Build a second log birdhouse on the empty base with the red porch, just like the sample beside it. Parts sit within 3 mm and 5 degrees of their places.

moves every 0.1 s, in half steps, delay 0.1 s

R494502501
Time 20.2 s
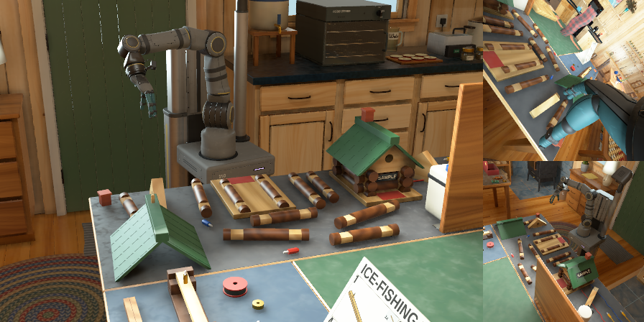C521 R428630697499600499549500413081t513490603i518589604m503590605e472587765

R492498498500506500500t500506501i500494501m500494500
R489490495502514500500t500511501i500489501m500488500
R480486487504526501500t500511501i500488501m500488500
R468488478506536501500t500512500i500489500m500488500
R454500467506544501500t500506500i500498500m500497500
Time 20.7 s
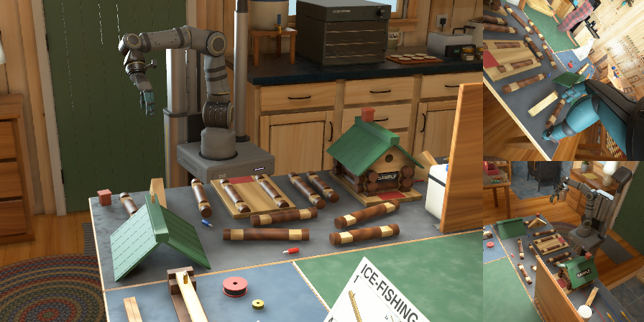C521 R427629697499600500544501410068t513499605i518579606m503580605e472587765

R444512458506550501500t500510500i500494500m500497500
R440522449506552501500t500503500i500498500m500498500
R439532445508554502500t500503500i500496500m500495500
R442542439508554500500i500500499m500498500
R445550436508556500500t501514499i500492500m500496500
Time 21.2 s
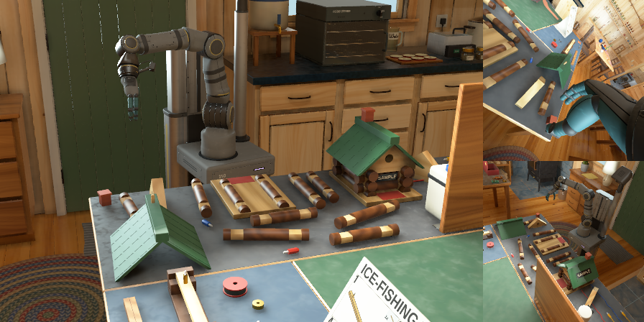C521 R418631688499600506511506401051t513508605i518571606m503572605e471588759

R452556431506556499500t500501500i500498500m500498500
R459560429506556499500t500509499i500493500m500495499
R468564427506554499500t499494500i500502500m500499500
R476568425506554499500
R485570423507554497500
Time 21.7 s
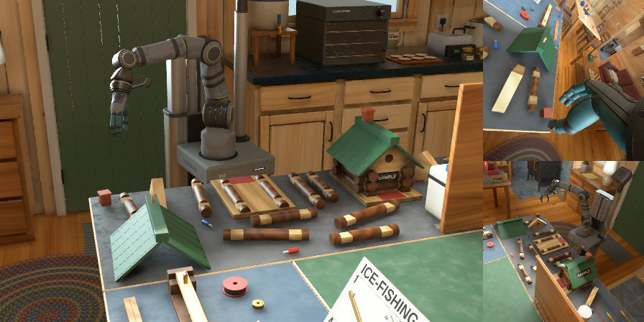C521 R410641675503599511476511404041t513514604i518567605m503568605e469591748

R495574423507554497500t500497500
R504574423507554497500
R511578425507554497500
R520578424505554497500
R525582426505554495500
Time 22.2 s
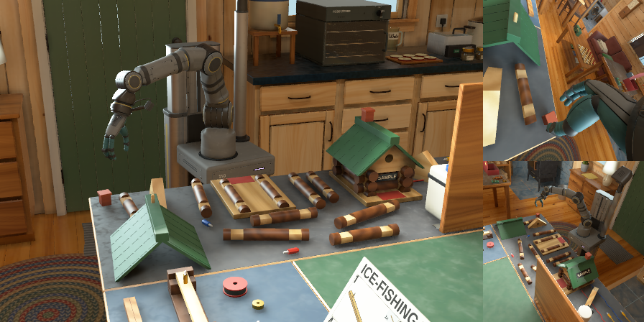C521 R411655661509599514444517419047t512510604i518569605m503569605e469596736

R531582429505554495500
R534584432505554495500
R534582440503554495500
R532578450503552495500
R525568465503544495500
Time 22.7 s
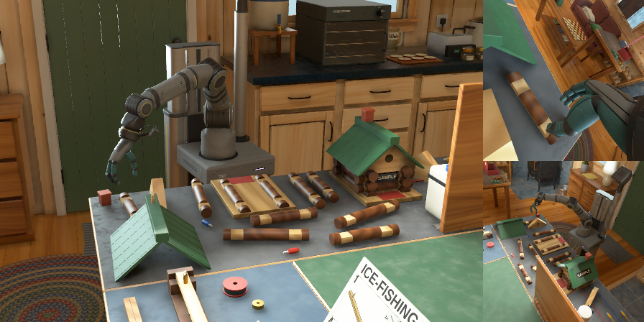C521 R417668649517598513422521441047t512510604i518569605m503569605e473606722

R516554477501534496500
R507538487500524498500
hold
R499512498500506498500
hold
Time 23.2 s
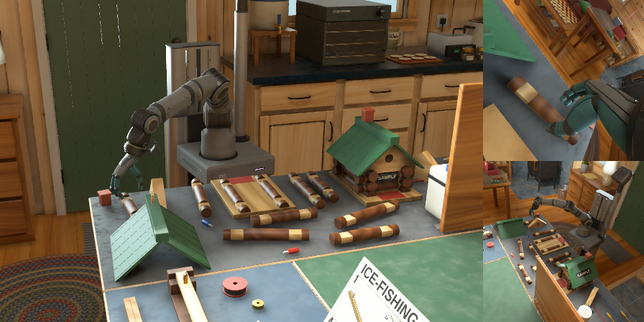C521 R421677644521597510412524460047t512510604i518569605m503569605e476613715

hold
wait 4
R494504499
hold
hold
hold
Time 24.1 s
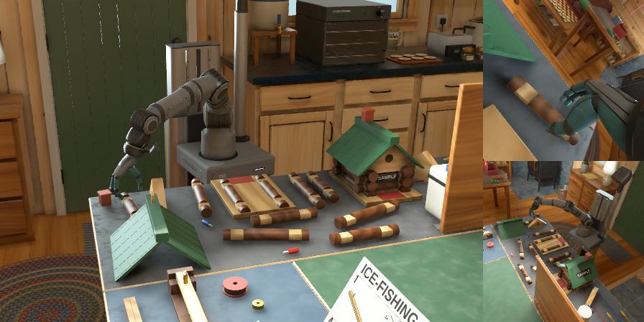C521 R421678644522597510411524460047t512510604i518569605m503569605e476613715

R496506501
R496520501
R496538499500498500500
R496556499
R496564499
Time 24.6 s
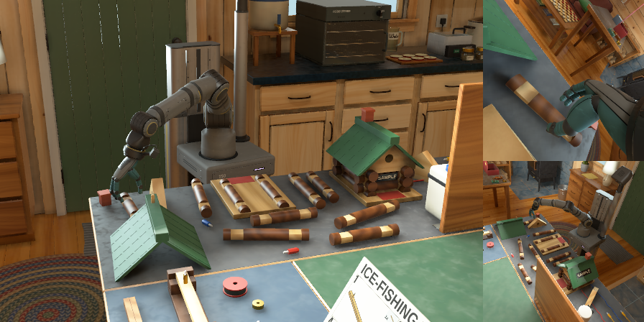C521 R420680644522597510411524460047t512510604i518569605m503569605e476614715

R496560499
R498552501
R498534500
hold
hold
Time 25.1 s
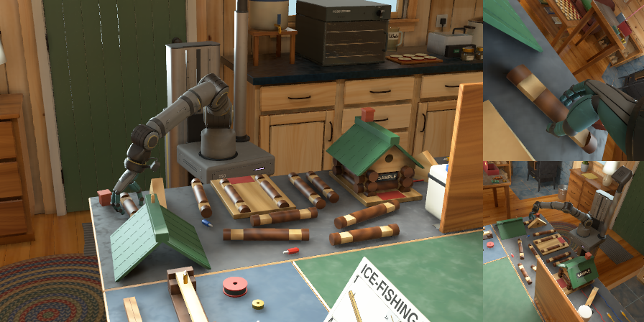C521 R420690644522597510412524460047t512510604i518569605m503569605e475617713

hold
R496504501
hold
Rt500503500i500497500m500497500
R498502501t500506500i500495500m500495500
R500502500500502500500m500495500
Rt500505500i500495500m500495500
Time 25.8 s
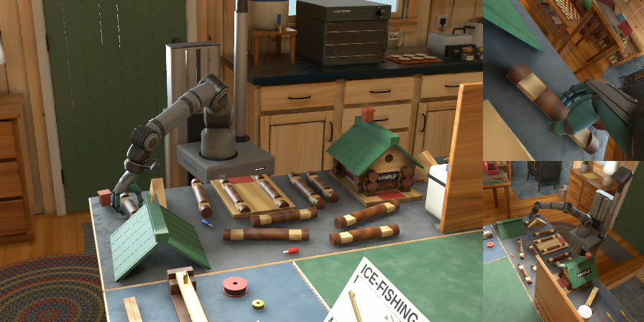C521 R420691644522597510412524460041t512513604i518566605m504566605e475617712

Rt500504500i500495500m500495500
Rt500504500i500495500m500495500
Rt500504500i500495500m500495500
Rt500499500i500494500m500499500
Rt501505499i500496499m500498499
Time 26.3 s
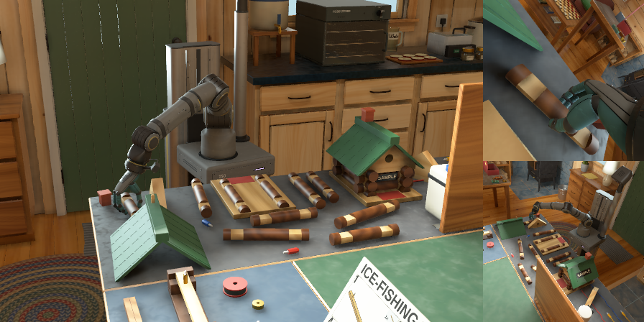C521 R421691644522597510411524460031t513517605i518560606m504560606e476617712

Rt501515496i500492497m500496498
Rt502525493i499487496m500493497
Rt502525493i499486496m500493498
Ri499485496m500492498
R496498501
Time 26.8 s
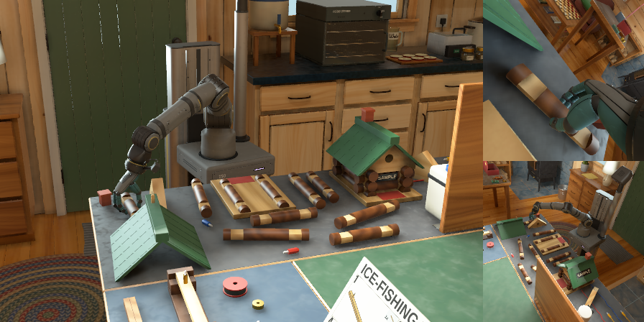C521 R421691644522597510411524460028t513519604i517559605m503559605e476617712

R496480501
R496454501500498500500
R498420501500496500500
R501390504500492500500
R504370509500486498500
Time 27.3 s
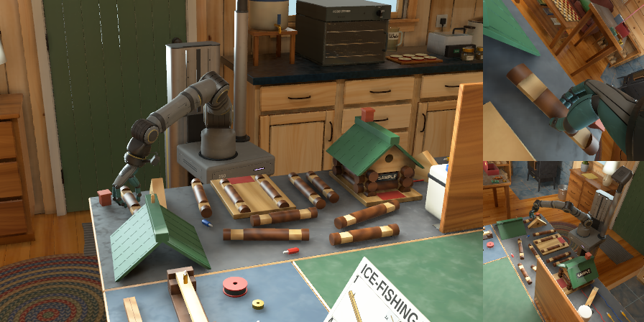C521 R421683644522597510412524460028t513519604i517559605m503559605e476615714

R509360516500482498500
R518364529500472498500
R527376543500464500500
R536412556502456500500
R541452563502452500500
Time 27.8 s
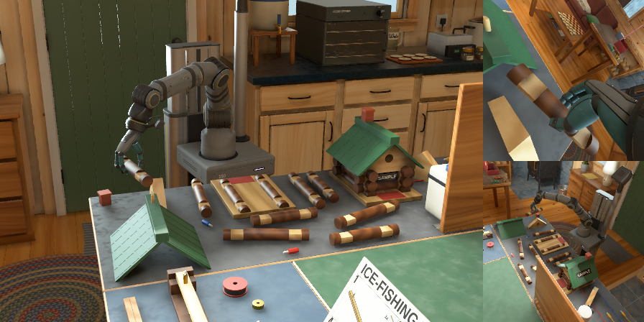C521 R424658649520597513419524446028t513519604i517559605m503559605e476605722

R541492561502452500500
R536518556502456499500
R527524541502464499500
R516522526500472498500
R507514512500482500500
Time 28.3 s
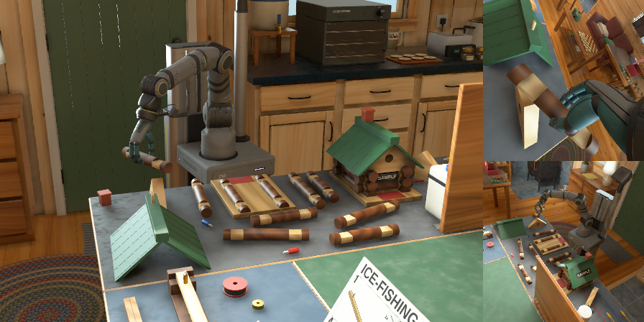C521 R431656659515597518436524427028t513519604i517559605m503559605e478595737

R501508504
hold
hold
hold
B500501500
B504506500
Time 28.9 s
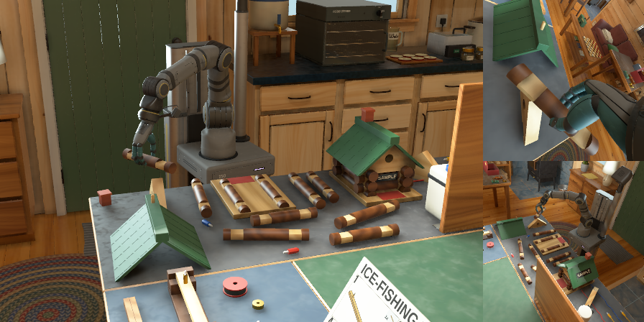C521 R432658661514597519442524422028t513519604i517559605m503559605e478594739

B510517500
B518530500
Rt501524492m501492497 B524541500
B529549500
B532554500
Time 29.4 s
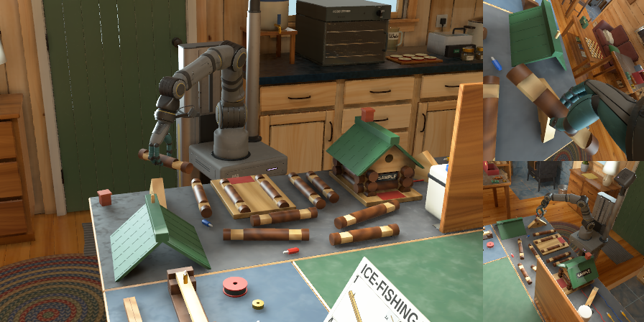C521 R448658660514597519442524422028t512519604i517559605m503559605e490593739

B532555500
B531554500
B529550500
B524541500
B518530500
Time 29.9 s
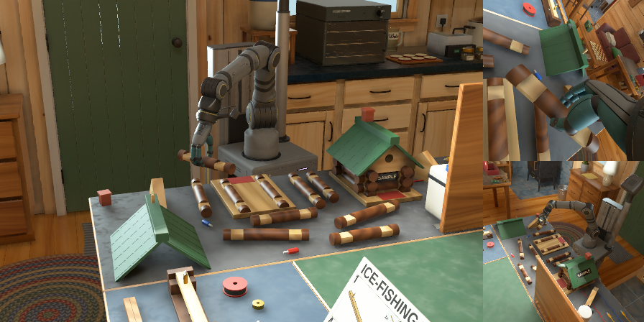C521 R476658660513597519442524422028t512519604i517559605m504560605e522593738

B510517500
hold
hold
hold
hold
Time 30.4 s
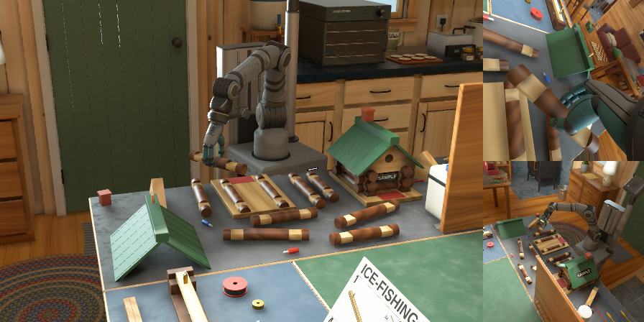C521 R484658660514597519442524422028t512519604i517559605m504560605e532593738

hold
R500500500
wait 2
R503500503500492500500
R508500508500482500500
R518504521500470500500
R529510533500460500500
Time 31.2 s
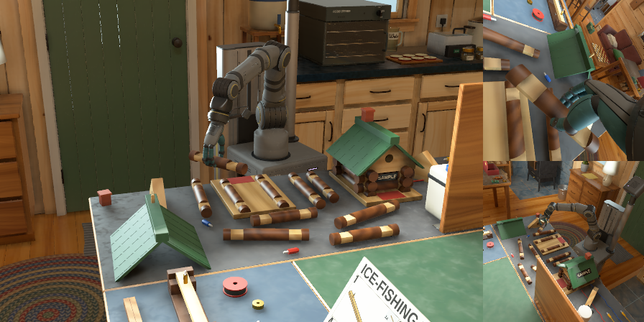C521 R485658660513597520443524421028t512519604i517559605m504560605e532593739

R540516548502452500500
R548520560502448500500t503523493m500491497
R552526568502446500500
R553530572500446500500
R555534572500446500500
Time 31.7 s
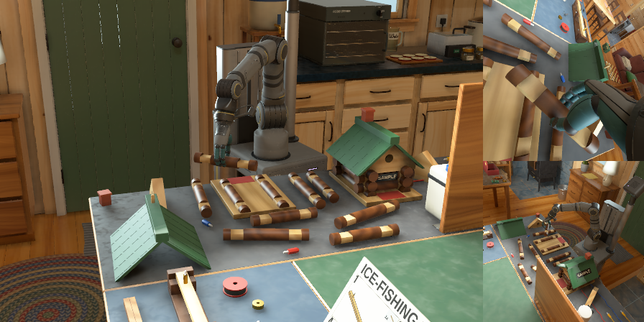C521 R491661669506597523469524408028t512519604i517559605m504560605e530589750

R555538572502446500500
R553544572502446500500
R552550569502446500500
R548556560500448498500
R540560550500452498500
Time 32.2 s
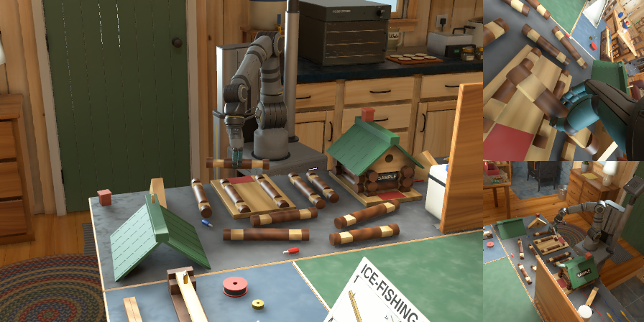C521 R501669683497597524503524403028t512519604i517559605m504559605e526587763

R527558535500462498500
R517550523502470500500
hold
R503518505
hold
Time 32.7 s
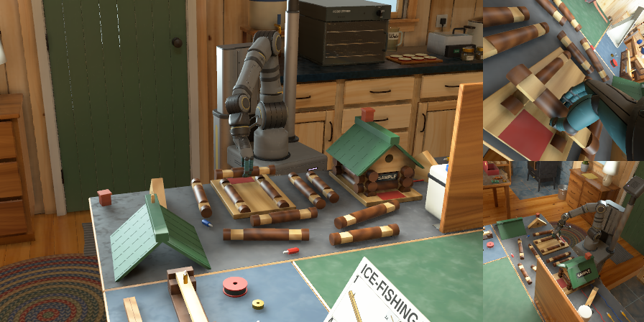C521 R506679690492597523527524407028t512519604i517559605m504559605e526587765

hold
hold
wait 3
R502498499
R505496497
hold
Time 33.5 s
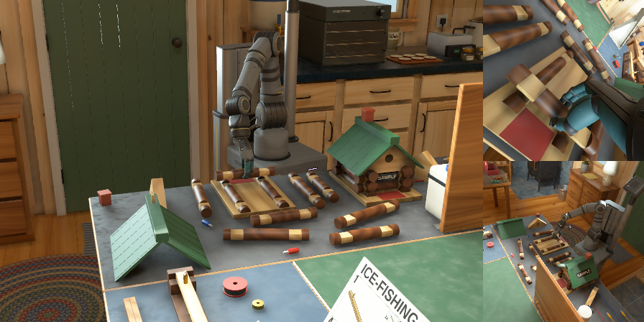C521 R506680690491597523529525407028t512519604i517559605m504559605e526587764

hold
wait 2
R500502500
R500506500500498498500
R500510500501498496500
R500514500
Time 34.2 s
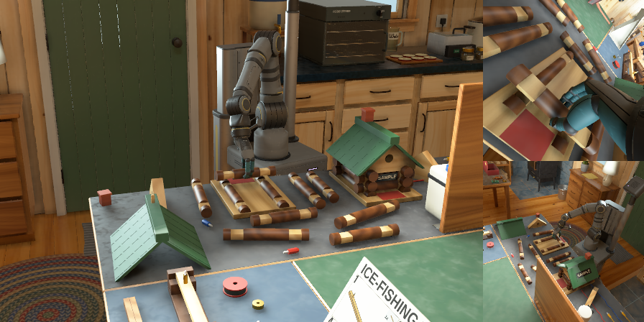C521 R507680690491597523529525407028t512519604i517559605m504559605e526587764

R500516500
R500516500
R500516500
R500516500
R500516498
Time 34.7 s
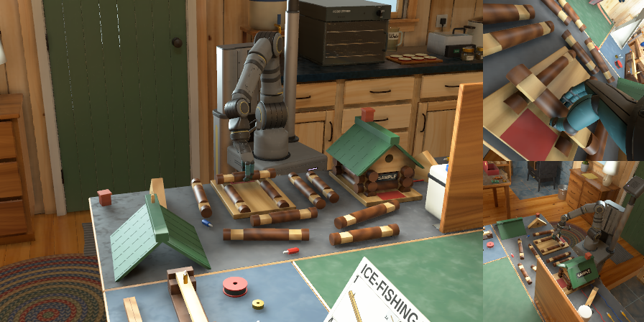C521 R507683690493597523530524408028t512519604i517559605m504559605e526587762

R500516498
R500516498
R500514498
hold
R500498498
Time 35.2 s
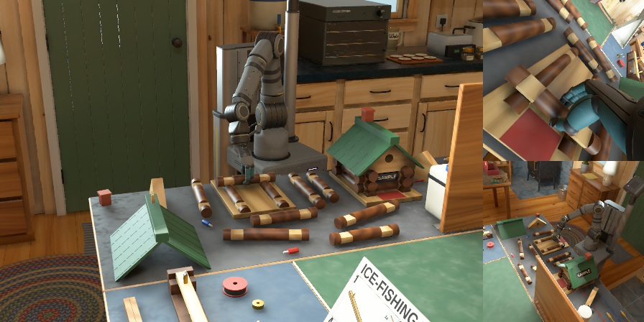C521 R507685690493597523530524408028t512519604i517559605m504559605e527588759

hold
hold
R500500500
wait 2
R500500500498500500500
R498502500493502494500
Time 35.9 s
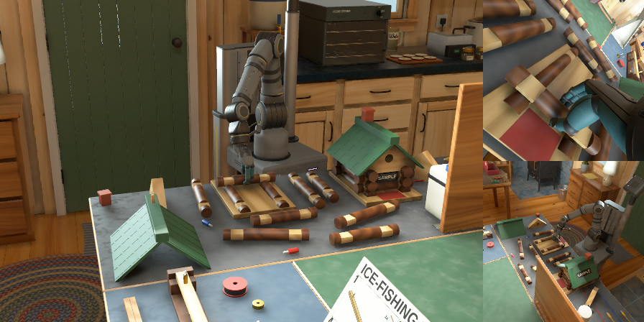C521 R507685690493597523530524408028t512518604i517558605m504559605e527588759

R496504501486504491500
R495506503480504487500
R495506503480504487500
R496506501484504490500
R501500496505500503500
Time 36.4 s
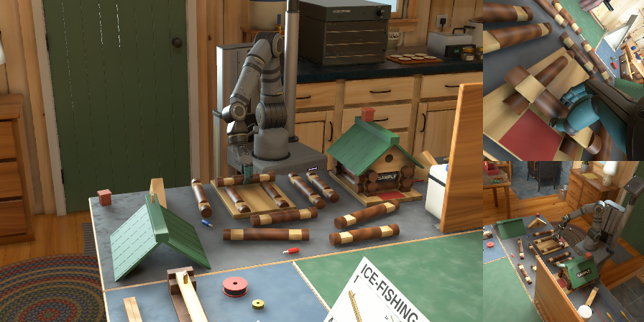C521 R507685690497599517530517406028t512518604i517558605m504559605e526587761

Rt502524493i500486496
hold
hold
R500500498m499493499
hold
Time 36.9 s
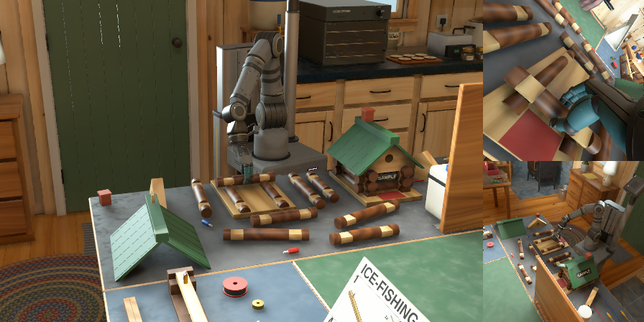C521 R507685690497598517529517406028t512518604i518558605m504559605e526587761

Rt501514497i500492498m500496499
Rt500501500i500499500m501499499
Rt500499500i500501500m501501499
R500500500t500499500i500502500m501502500
Rt500499500i500502500m500502500
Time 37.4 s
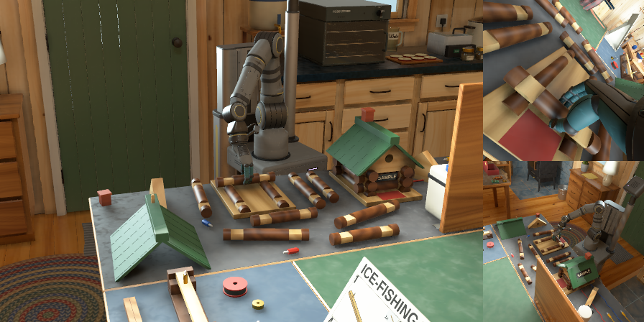C521 R507685690497598517529518406030t512517605i518559605m503559605e526587761

Rt500498500i500503500m500503500
Rt500496500i500505500m500505500
Rm500504500
Rt501499500
Rt501497500i500504500m500504500
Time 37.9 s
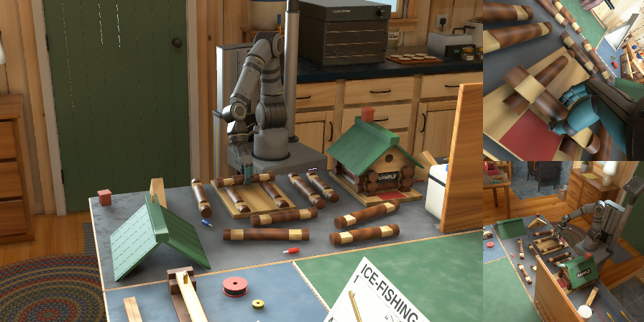C521 R507685690497598517529518406039t512513605i518564605m504565605e526587761

Rt501497500i500504500m500504500
Rt500497500
hold
hold
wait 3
R500476498
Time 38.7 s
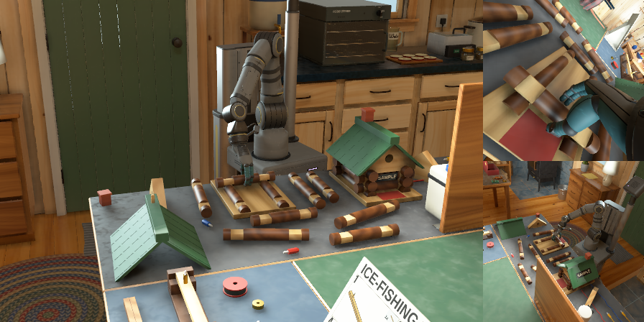C521 R507685690497598517529518406047t513510605i518569605m504569605e526587761

R503450495498500500500
R512422476496500499500
R523410452494500499500
R539420419492498498500
R554438393490498498500
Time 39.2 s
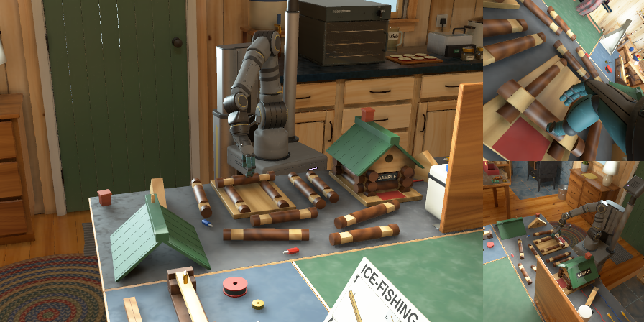C521 R509675687497599515529515406047t513510605i518569605m504569605e525587767

R564460375490498498500
R571478364490498498500
R573492361490498498500
R574502359488498497500
R573512361488500497500
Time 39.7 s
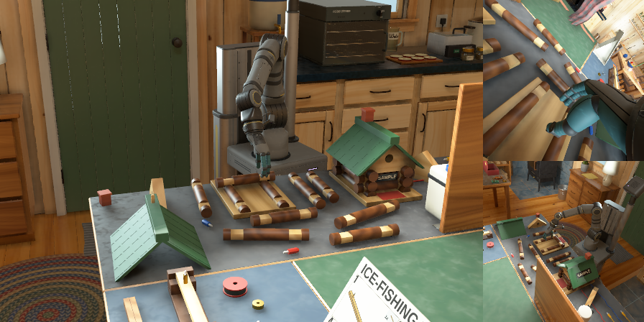C521 R520668663498599510531510405047t513510605i518569605m504569605e531588753

R571522362488500497500
R567536372488500497500
R557546386488498497500
R542552415
R528552443490500498500
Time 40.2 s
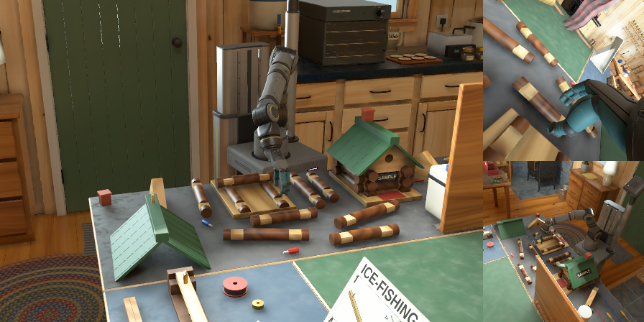C521 R533673639499600504532504405047t513510605i518569605m504569605e538596734

R515538471
R506522485
hold
hold
hold
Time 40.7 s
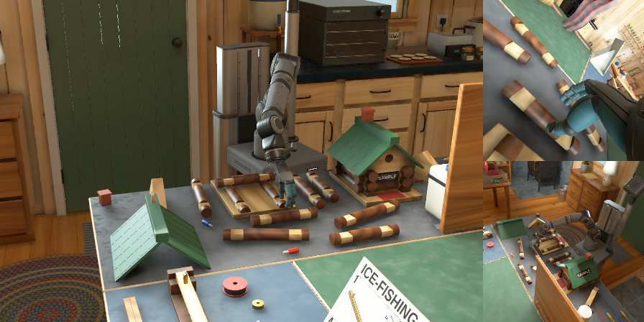C521 R536678633500600500531500405047t513510605i518569605m504569605e539601727

hold
R497518503
R495534505500502502500
R493554504
R496562501
R496560501500502500500
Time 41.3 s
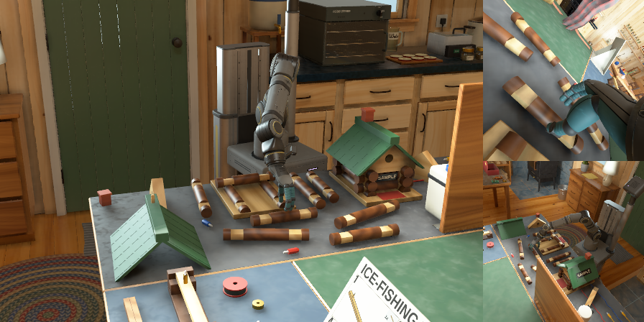C521 R535682634500600500531500405047t513510605i518569605m504569605e539601726

R498548500
R500530500
R500516500
hold
hold
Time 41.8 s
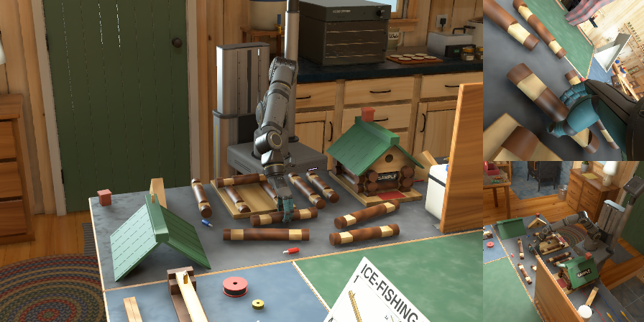C521 R534691634500600500530500405047t513510605i518569605m504569605e538604723

hold
hold
Rt500506500i500495500m500495500
hold
Ri500495500
Rt500504500i500495500m500496500
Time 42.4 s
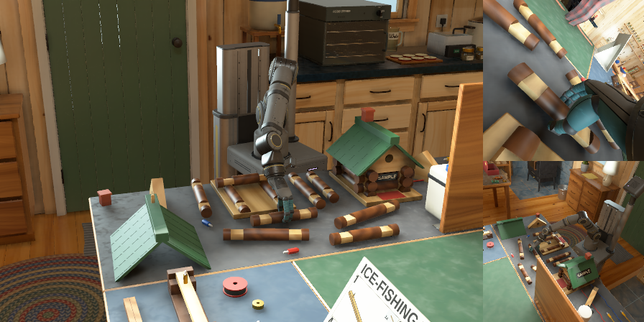C521 R535691634500600500530500405039t513514605i518565605m504565605e538604723

Rt500504500i500495500m500496500
Rt500504500i500495500m500496500
Rt500504500i500495500m500496500
Rt500499500i499500500m500496500
Rt500505499i500497499m500499500
Rt501515497i499491498m500497499
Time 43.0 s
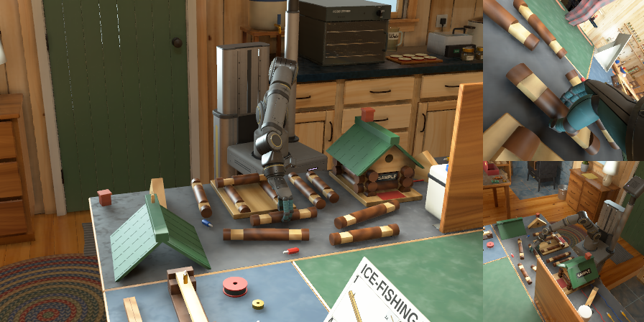C521 R535691634500600500530500405031t513516605i518560606m504560605e538604723

Rt502524493i500485496m500495498
Rt502525492i499484495m500493497
R499496498t502525492i499483495m500492497
R498476500m500491497
R498454501
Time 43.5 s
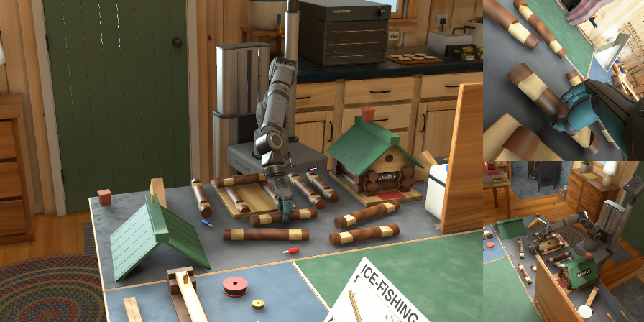C521 R534691634500600500530500405028t512519604i517559605m504560605e538604723

R489424514
R475406529
R452414555
R433434577
R424472587
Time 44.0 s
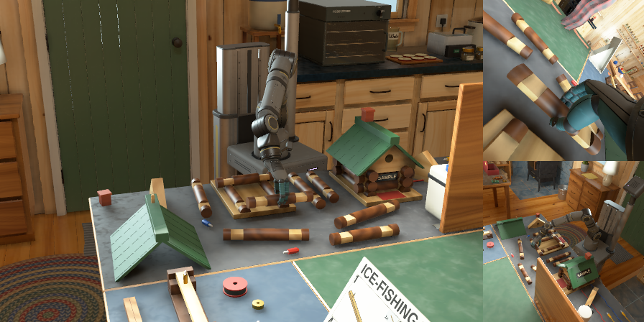C521 R530678638500600500530500405028t512519604i517559605m504560605e537598730

R427504586
R443526567
R461536544
R480530524e499500498
hold
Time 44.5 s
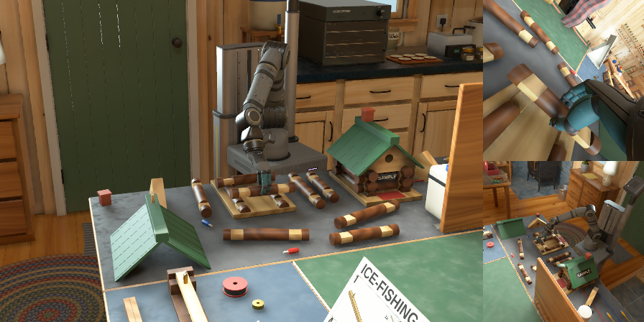C521 R519679652500600500530500405028t512519604i517559605m504560605e532593739

hold
R500502500
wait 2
R500502500
R500506500501500496500
R500510500
